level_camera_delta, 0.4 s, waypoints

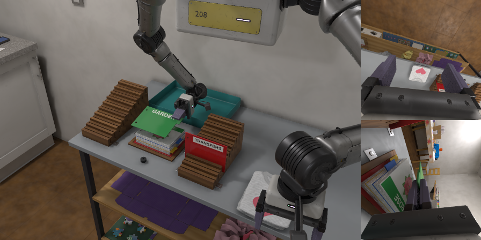R -14 825 1195, -49 22 -84, -11 -98 -19, 2. L 206 556 434, 0 100 0, -92 0 40, 94. Base. Camera 943, 0 57 82, 100 0 0

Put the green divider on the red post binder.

R518526497486500509498 L500500500 B500500500
